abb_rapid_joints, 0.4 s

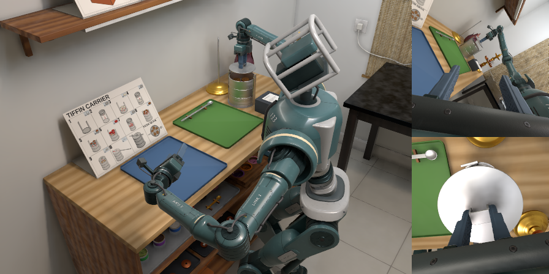R joints 116 79 -100 61 -93 106 -5, 390 -641 219, 0 0 -100, -25 -97 0, 30. L joints 50 71 -54 101 -12 62 -45, 429 194 245, 3 -100 0, -70 -2 71, 68. Torso joints 328. Base. Camera -11 1172 1050, 26 -78 -57, -95 -30 -3
T_ROB_R: MoveAbsJ [116.2,78.7,-100.1,60.8,-93.5,106.2,-4.5], vmax, fine, tool0;
T_ROB_R: g_MoveTo 29.5;
T_ROB_L: MoveAbsJ [50.3,71.2,-54.2,101.4,-12.0,62.1,-44.6], vmax, fine, tool0;
T_ROB_L: g_MoveTo 67.6;
Set_torso [327.9];
Set_base [0.0,0.0,0.0];

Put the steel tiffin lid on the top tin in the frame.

T_ROB_R: MoveAbsJ [112.7,80.3,-100.8,63.1,-92.1,102.2,-3.6], vmax, fine, tool0;
T_ROB_R: g_MoveTo 0.0;
